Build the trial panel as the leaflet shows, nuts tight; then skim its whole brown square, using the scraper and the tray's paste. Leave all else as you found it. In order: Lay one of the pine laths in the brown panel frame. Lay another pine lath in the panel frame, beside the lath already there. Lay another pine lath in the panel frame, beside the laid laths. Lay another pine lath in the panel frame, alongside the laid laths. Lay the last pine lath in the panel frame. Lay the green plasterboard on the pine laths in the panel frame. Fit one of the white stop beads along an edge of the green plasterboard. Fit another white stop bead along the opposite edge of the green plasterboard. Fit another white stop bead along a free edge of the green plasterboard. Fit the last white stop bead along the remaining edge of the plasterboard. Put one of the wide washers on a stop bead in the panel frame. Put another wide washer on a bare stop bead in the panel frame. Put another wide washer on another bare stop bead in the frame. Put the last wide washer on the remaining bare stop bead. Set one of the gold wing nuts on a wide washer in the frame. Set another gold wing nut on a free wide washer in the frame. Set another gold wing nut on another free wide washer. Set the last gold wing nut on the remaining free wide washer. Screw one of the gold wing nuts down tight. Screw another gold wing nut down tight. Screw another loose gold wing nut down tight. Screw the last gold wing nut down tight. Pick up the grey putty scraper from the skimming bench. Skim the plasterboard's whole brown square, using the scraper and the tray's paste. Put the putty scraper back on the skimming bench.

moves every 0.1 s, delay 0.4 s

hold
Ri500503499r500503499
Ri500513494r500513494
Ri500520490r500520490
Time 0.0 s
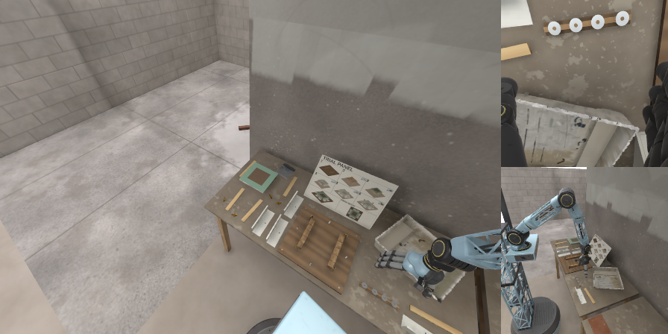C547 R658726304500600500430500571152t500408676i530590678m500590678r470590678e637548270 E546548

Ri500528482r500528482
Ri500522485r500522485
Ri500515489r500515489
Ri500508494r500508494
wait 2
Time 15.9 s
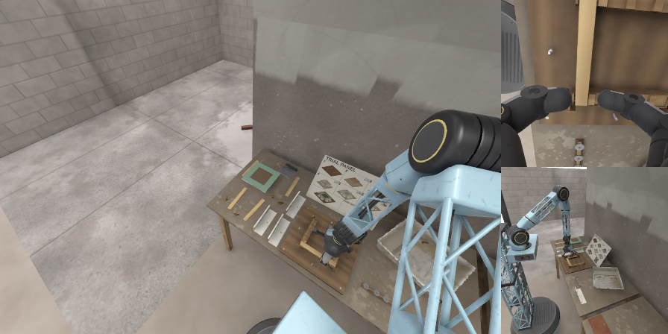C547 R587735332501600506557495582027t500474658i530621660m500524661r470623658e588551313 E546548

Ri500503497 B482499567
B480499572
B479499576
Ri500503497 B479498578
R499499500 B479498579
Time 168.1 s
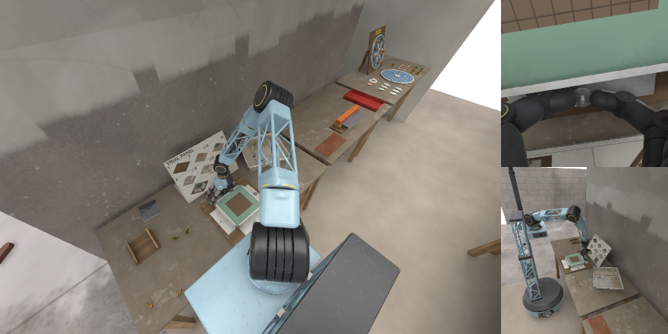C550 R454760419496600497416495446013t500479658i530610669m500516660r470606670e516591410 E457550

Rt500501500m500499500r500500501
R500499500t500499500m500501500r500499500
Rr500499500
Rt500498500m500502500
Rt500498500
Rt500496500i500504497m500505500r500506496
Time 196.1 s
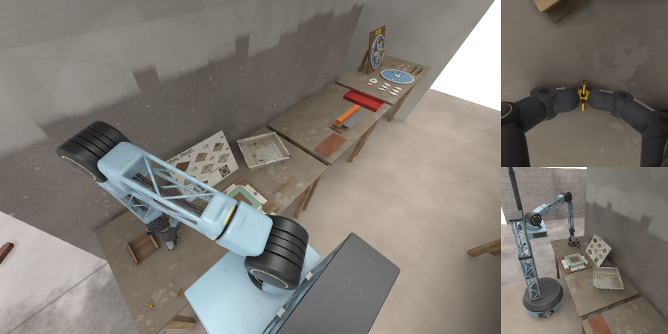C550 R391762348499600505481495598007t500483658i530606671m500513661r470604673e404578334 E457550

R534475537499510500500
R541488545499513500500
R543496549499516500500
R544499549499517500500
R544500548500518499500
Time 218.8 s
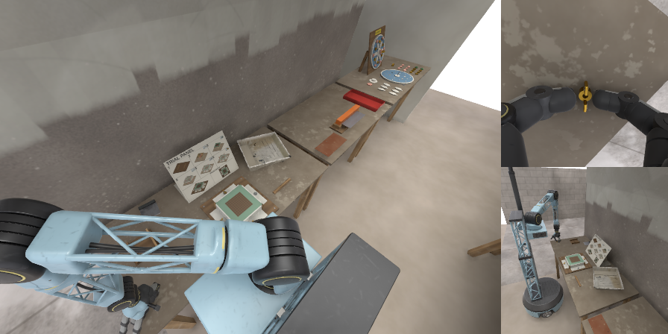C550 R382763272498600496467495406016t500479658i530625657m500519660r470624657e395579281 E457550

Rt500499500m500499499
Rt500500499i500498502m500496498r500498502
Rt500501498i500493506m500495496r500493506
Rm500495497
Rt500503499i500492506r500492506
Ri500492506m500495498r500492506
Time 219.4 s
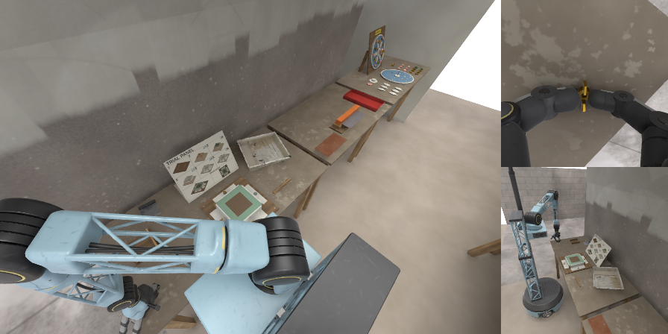C550 R382763272498600496467495406007t500483658i530625657m500514661r470624657e395578281 E457550

Ri500492506r500492506
Ri500492505r500492505
Ri500492505r500492505
Ri500492505r500493504
Rt500503498i500492504r500492504
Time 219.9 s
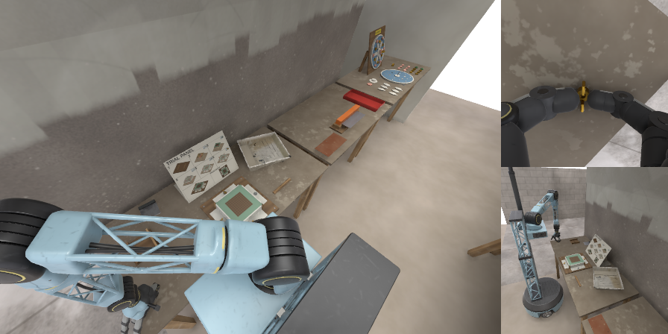C550 R382763272498600496467495406008t500482658i530616664m500513660r470616664e395579281 E457550

hold
R500499500
R500498500
R500494500
R500483500
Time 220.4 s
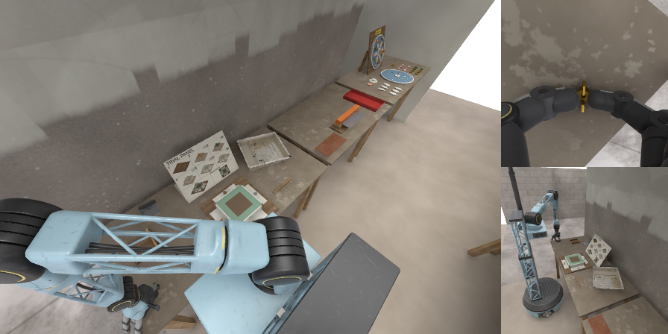C550 R382763272498600496467495406007t500482658i530604672m500513660r470604671e395579281 E457550

R501471501
R504457504500503500500
R509448510500506500500
R520452524500510500500
R532465537500513499500
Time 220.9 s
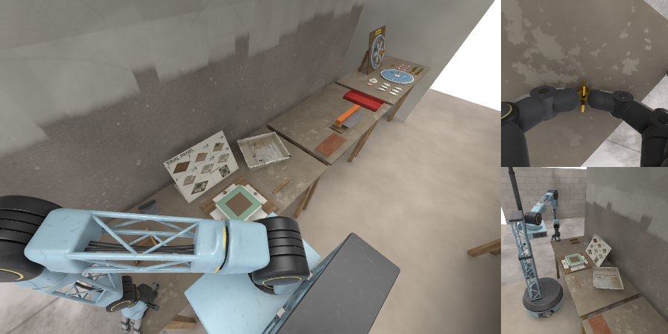C550 R382758272498600496467495406007t500483658i530600673m500513660r470600673e398572282 E457550

R539482546500516499500
R541494550500518499500
R543500551500519499500
R543501552501520499500
R543500552501521499500
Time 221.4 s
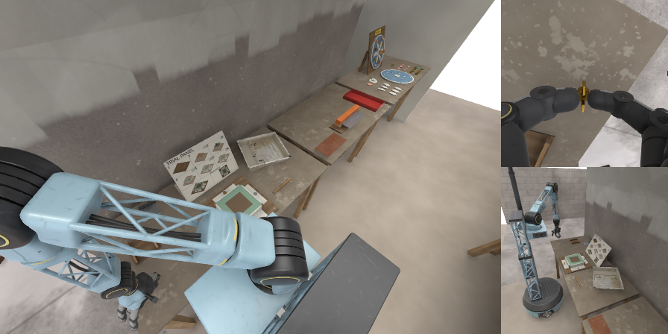C550 R389737281497600496455495411007t500483658i530600673m500513660r470600673e407554289 E457550

R543500551501523500500
R542500551501524500500
R542500551501524499500
R542500549501524499500
R541500548501524499500
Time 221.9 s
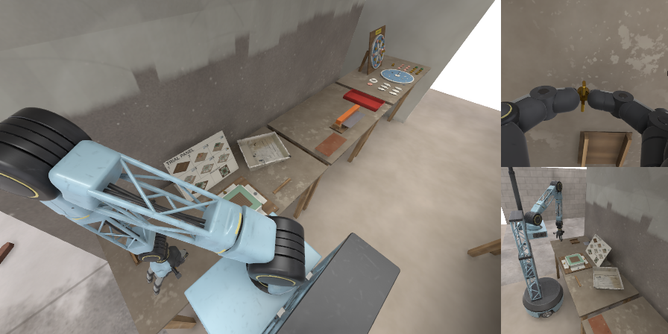C550 R413736310496600498424496435007t500483658i530600673m500513660r470600673e411551312 E457550

R541500548501524499500
R539500547501523499500
R538500546500523499500
R537500544500523499500
R537500544501522500500
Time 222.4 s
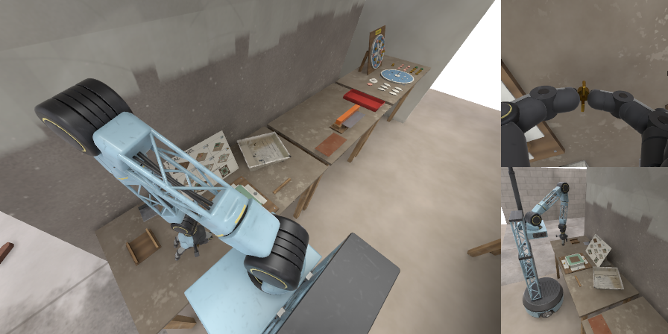C550 R433736333497600500405497469007t500483658i530600673m500513660r470600673e418552334 E457550

R537499544501522500500
R537499544501522499500
R537500545500521499500
R537500544500521499500
R537499545500520500500
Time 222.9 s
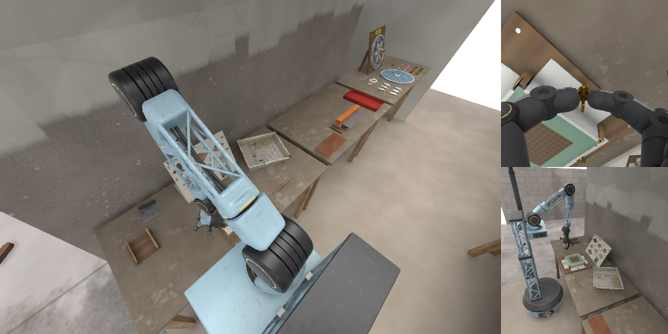C550 R455736359498600502401498515007t500483658i530600673m500513660r470600673e442552366 E457550

R538499545500520500500
R538500547501520500500
R539500548501519499500
R540500548500518499500
R542499549500517500500
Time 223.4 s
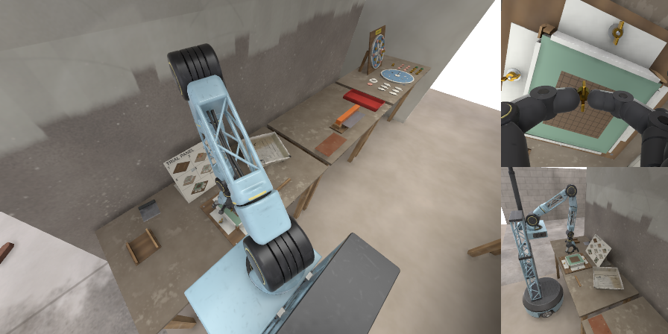C550 R474736382500600502414499551007t500483658i530600673m500513660r470600673e470551383 E457550

R542505550500516500500
R540513548500514500500
R530525537500511500500
R517534521501506500500
R506532507501502500500
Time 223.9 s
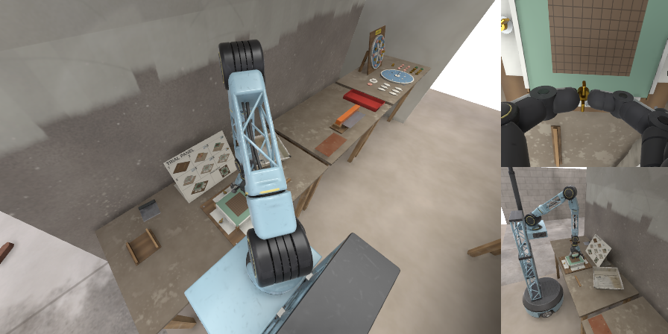C550 R495736408501600502436499576007t500483658i530600673m500513660r470600673e497553392 E457550

R500520501
R500508500
hold
hold
hold
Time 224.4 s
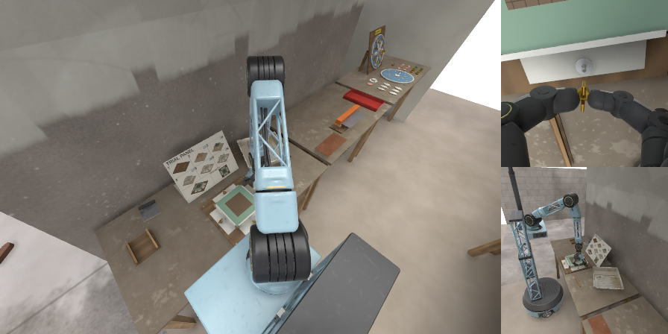C550 R506750421502600501446500584007t500483658i530600673m500513660r470600673e506567401 E457550

R493503495500501499500
R487506492
R488506493
R495504497501500500500
hold
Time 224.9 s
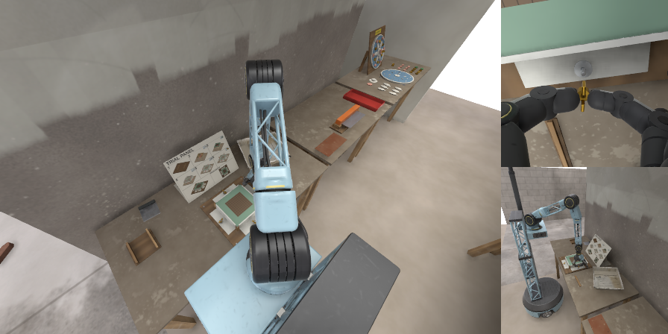C550 R506751421502600502446499584007t500483658i530600673m500513660r470600673e505567402 E457550

hold
hold
R500502500
R501504500
R501506500
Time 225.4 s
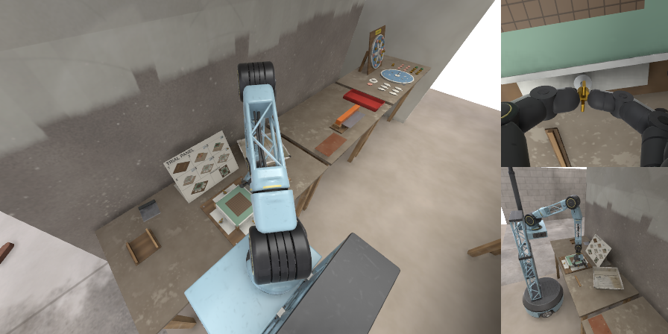C550 R502753418502600503447499585007t500483658i530600673m500513660r470600673e499569402 E457550

R500506500500500501500
R500506500
R500506500
R499505500
R499504500
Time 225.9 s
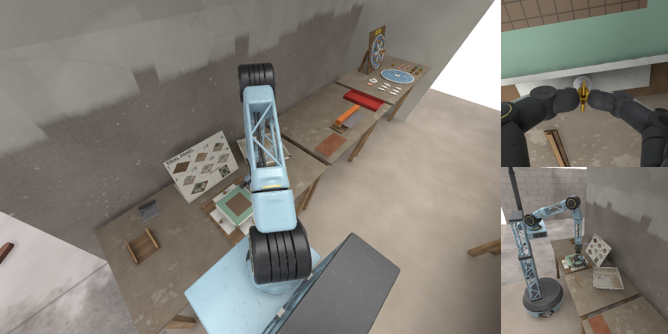C550 R503755418502600503447499585007t500483658i530600673m500513660r470600673e499571403 E457550

R500503500
hold
hold
Rt500502499m500498499
R500500500t500501500m500499500
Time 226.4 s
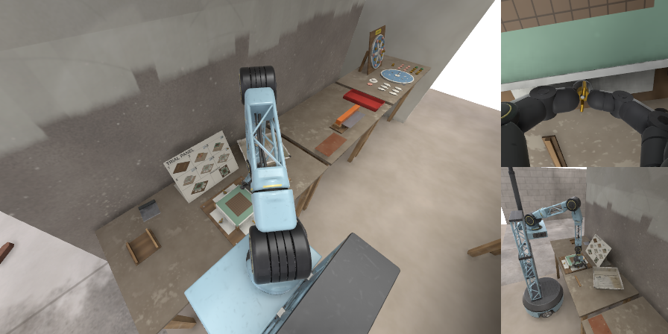C550 R503758419502600503447499585007t500482658i530600673m500513660r470600673e500573404 E457550

Rt500499500m500501500
hold
Rt500498500m500502500
Rt500496500i500508496m500505500r500508496
Rt500498500i500516491r500514492
Ri500518489r500515490
Ri500515489r500515490
Ri500510492r500511491
Rr500508494
R500499500r500503497
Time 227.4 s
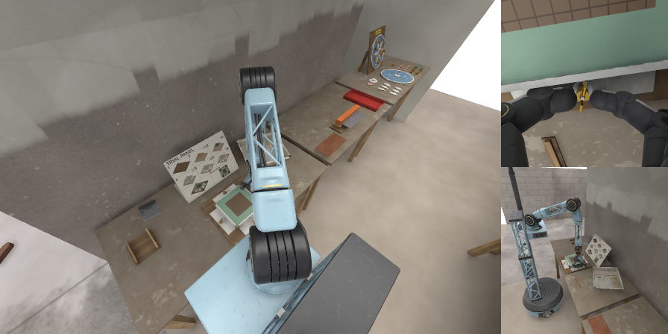C550 R503758419502600503447499585014t500479658i530607670m500517660r470607670e500573404 E457550

Ri500502499r500505496
hold
hold
R500488500r500501499
R500475500
